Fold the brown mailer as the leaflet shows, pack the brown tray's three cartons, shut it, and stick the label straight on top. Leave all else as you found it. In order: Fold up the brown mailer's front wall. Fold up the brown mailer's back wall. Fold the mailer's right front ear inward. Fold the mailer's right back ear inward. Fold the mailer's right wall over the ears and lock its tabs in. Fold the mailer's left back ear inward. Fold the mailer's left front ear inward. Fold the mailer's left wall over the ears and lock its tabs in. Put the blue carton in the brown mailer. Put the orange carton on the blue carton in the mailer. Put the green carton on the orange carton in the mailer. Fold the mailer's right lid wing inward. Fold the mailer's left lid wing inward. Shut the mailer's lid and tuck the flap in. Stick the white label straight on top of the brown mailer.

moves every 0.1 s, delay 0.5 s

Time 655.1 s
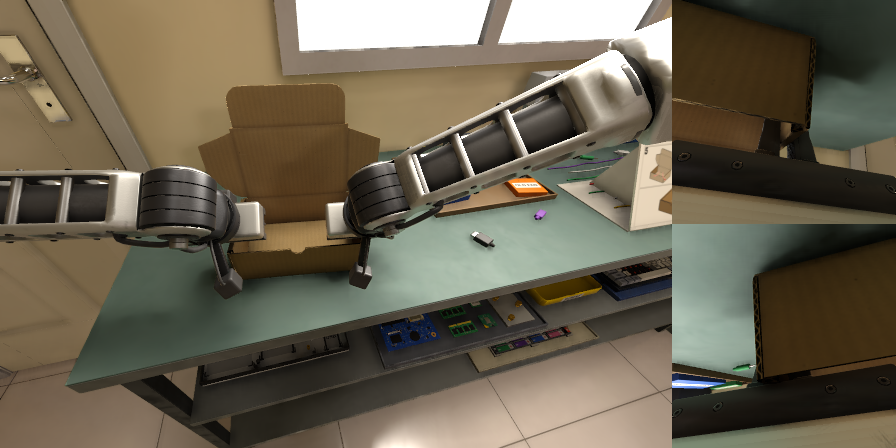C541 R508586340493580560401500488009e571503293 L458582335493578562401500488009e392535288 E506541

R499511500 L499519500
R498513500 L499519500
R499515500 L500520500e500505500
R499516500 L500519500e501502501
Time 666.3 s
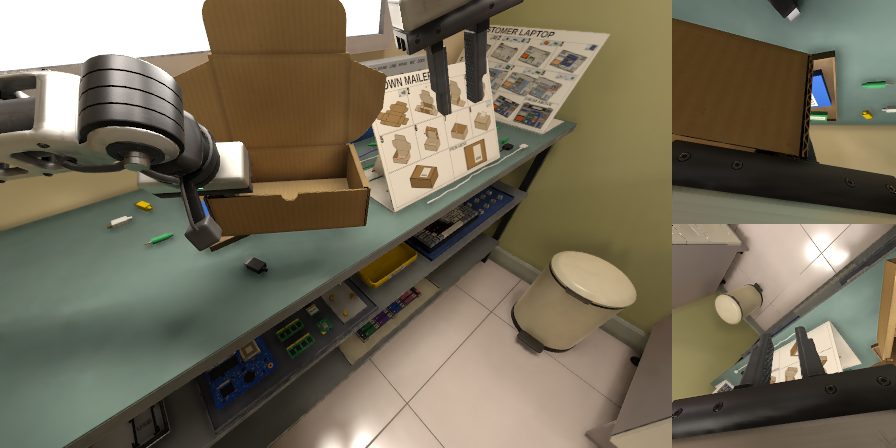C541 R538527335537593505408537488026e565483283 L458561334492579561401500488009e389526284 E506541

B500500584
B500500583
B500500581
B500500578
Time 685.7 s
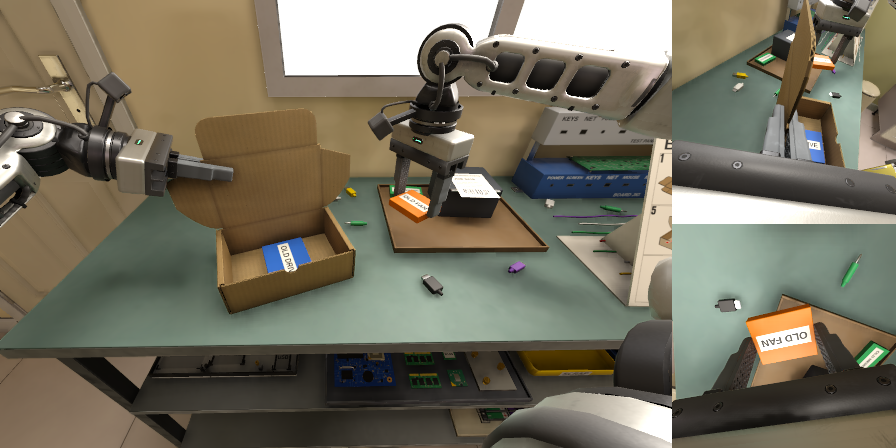C538 R529564345500600500450500587067e594516313 L459548344587535534536500407002e401551257 E472538

R451501489e457486511
R451502489e455489509
R452504489
R457514490
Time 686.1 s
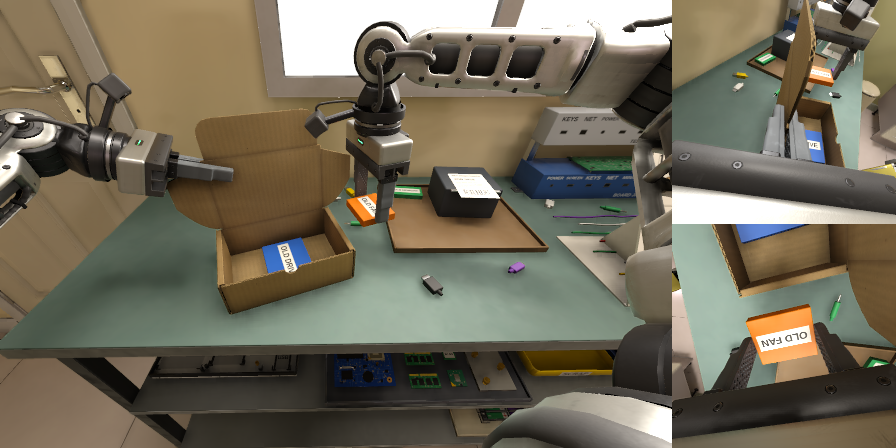C538 R506563340500600500464500593067e578510321 L459548344587535534536500407002e401551257 E472538

R465526492
R480538496
R493542499
R499532500
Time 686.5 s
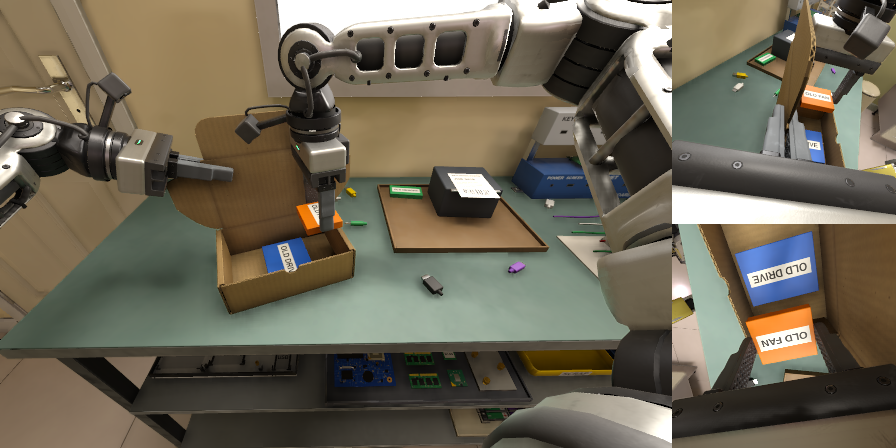C538 R485565335500600500464500593067e559505325 L459548344587535534536500407002e401551257 E472538

R500519500
R501508500
R501502500500500500511
hold
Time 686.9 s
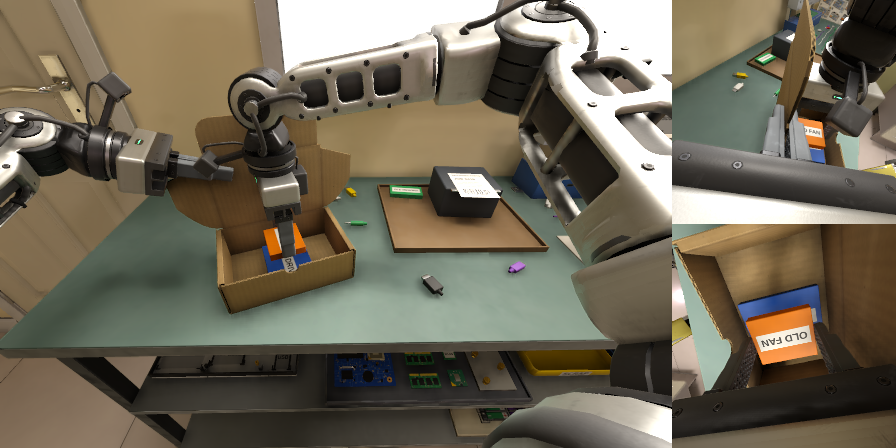C538 R478579333500600500464500593067e548510328 L459548344587535534536500407002e401551257 E472538

hold
hold
hold
hold
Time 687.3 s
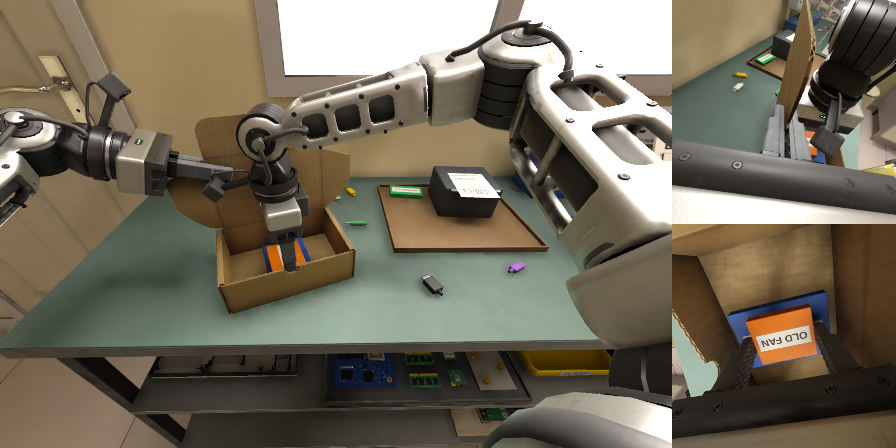C538 R478584333500600500464500593078e548513328 L459548344587535534536500407002e401551257 E472538

R500478501e501487496
R502457501
R513452503
R527462506
R540477509
R548491511
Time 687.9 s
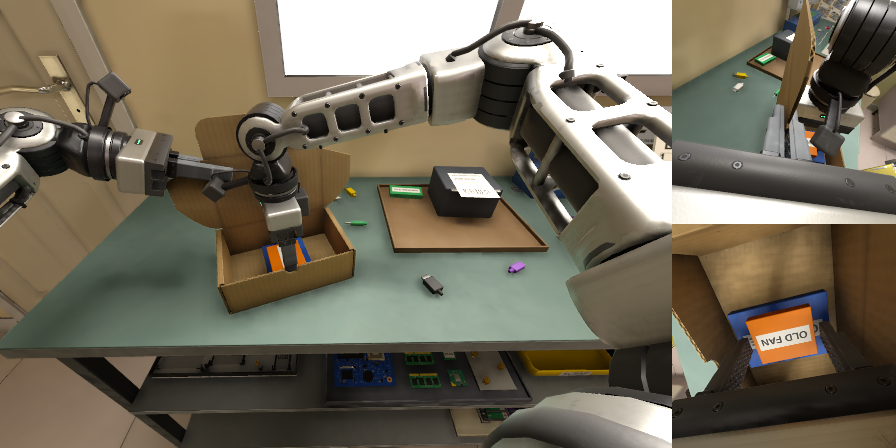C538 R478580333500600500464500593078e548511328 L459548344588535534536500407002e401551257 E472538

R552499513
R551499513500500499497e544508488
R550499517e541509486
R547498522500501500497e534511487
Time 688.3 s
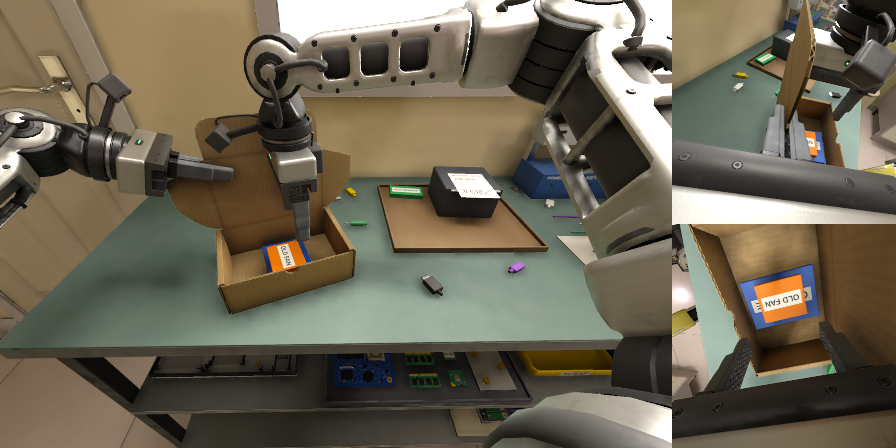C538 R488564336500600500464500593078e560505325 L459548344587535534536500407002e401551257 E472538

R541498531500506500500
R535498538500511499497
R529499543500513499500
R526499547500513499497
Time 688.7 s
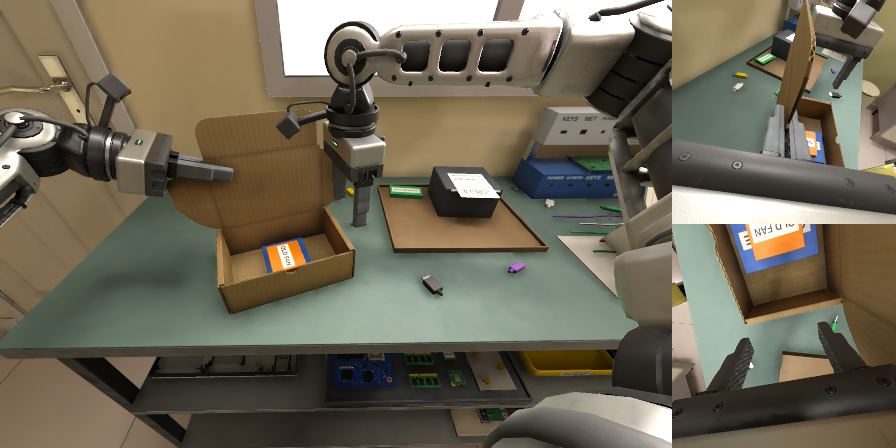C538 R511563342500600500464500593075e579510320 L459548344588535534536500407002e401551257 E472538

R524498548500512500500
R523498548500512500497
R522497548501513500500e479495510
R522498547501513499497
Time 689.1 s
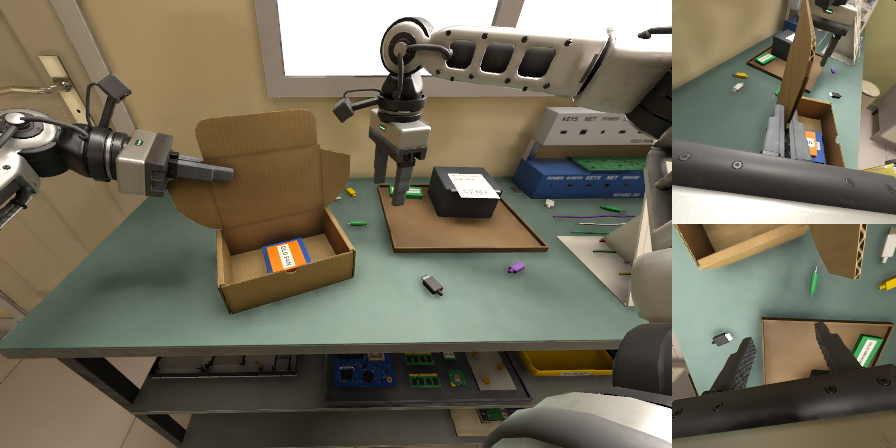C538 R526562357500600500477500597069e586514317 L459548344588535534536500407002e401551257 E472538

R521501544501512499500
R518506540501511500500
R513520530501508500500
R506538517
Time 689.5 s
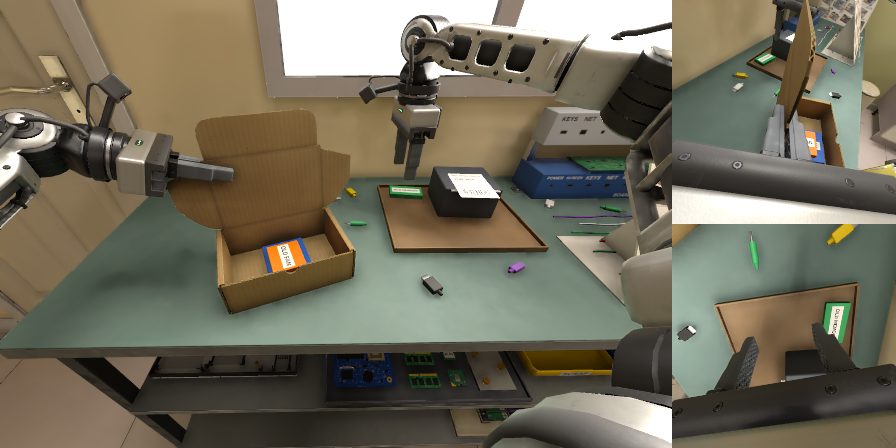C538 R538561381500600499498501600059e580513321 L459548344588534534536500407002e401551257 E472538

R501536507
R500517502
hold
R499500500
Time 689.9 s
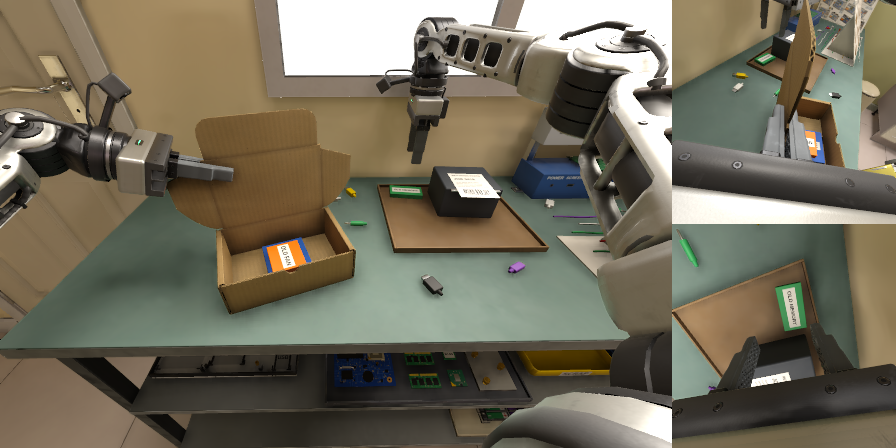C538 R546567395500600499512501599060e568516326 L459548344588534534536500407002e401551257 E472538

hold
hold
R499512498500500500497
R498524497
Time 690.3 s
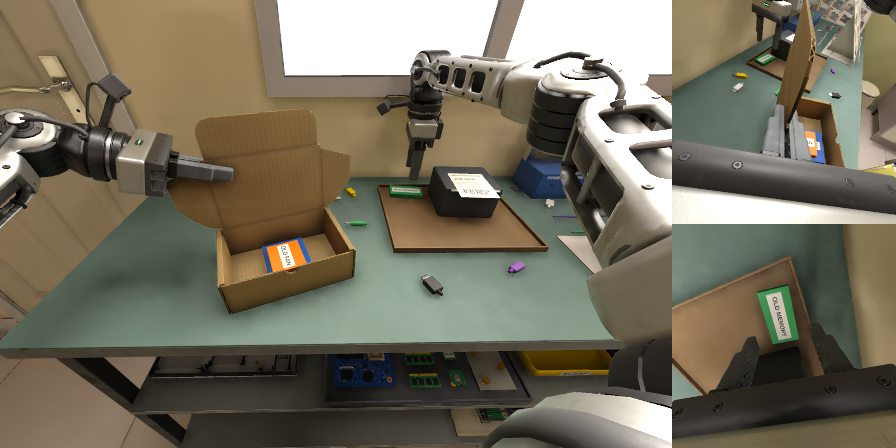C538 R546574396500600500512500599060e568520327 L459548344588534534536500407002e401551257 E472538

R499529497500501500497
R499524498
R500516498500500500500
R500508498
R500505499
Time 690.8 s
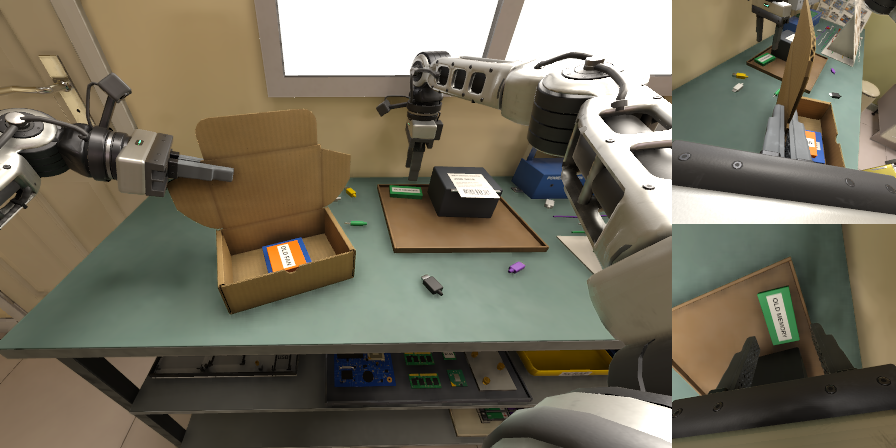C538 R545579395500600500512500599057e569522327 L459548344588534534536500407002e401551257 E472538

R500505499
hold
R500501500
hold
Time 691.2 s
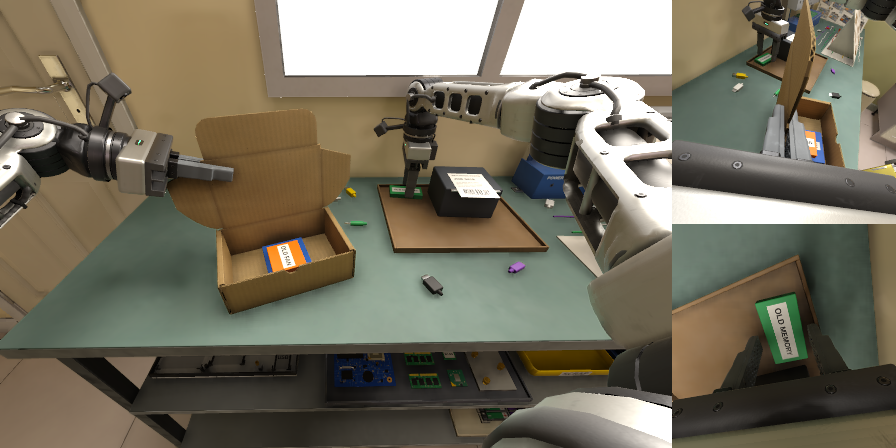C538 R545587394500600500512500599053e570525327 L459548344588534534536500407002e401551257 E472538

R500500500500500500497
R500500500
R500500500500500500497
hold
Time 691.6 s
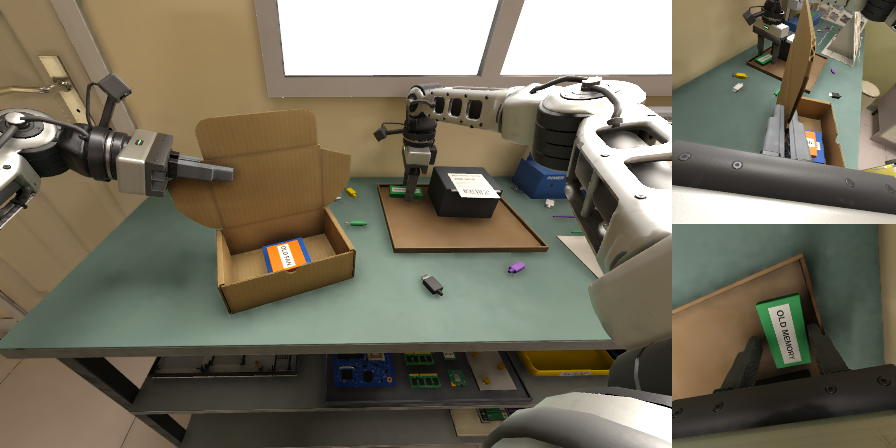C538 R545588394500600500513500599053e571525327 L459548344588534534536500407002e401551257 E472538

R500500500500500500497
hold
R500500501500500500497
hold
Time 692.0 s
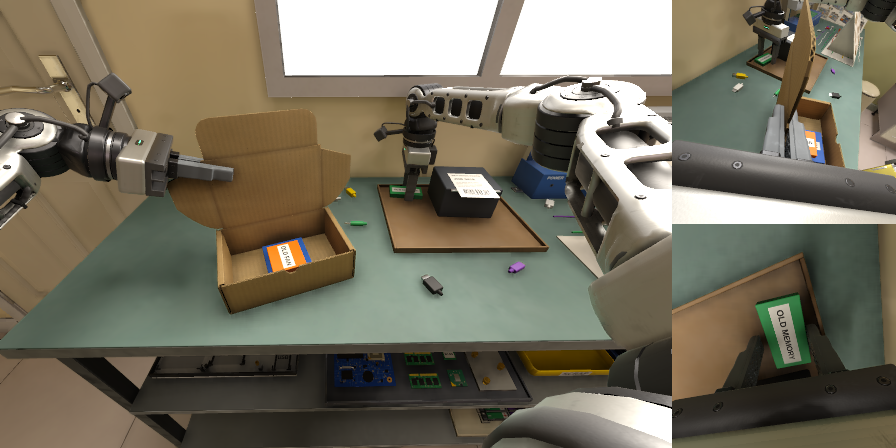C538 R545588394500600500513500599047e571525327 L459548344588534534536500407002e401551257 E472538

R499501500500500500497
hold
R500500500
hold
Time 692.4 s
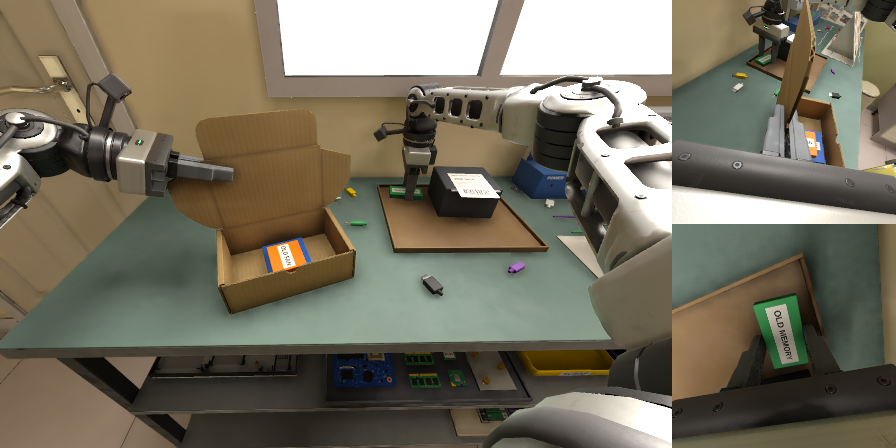C538 R545588394500600500513500599041e571525327 L459548344588534534536500407002e401551257 E472538

hold
R500477500
R499456498500499500500
R494450488500497500500
R488460477500494500500e516478489
R482474465500490500500
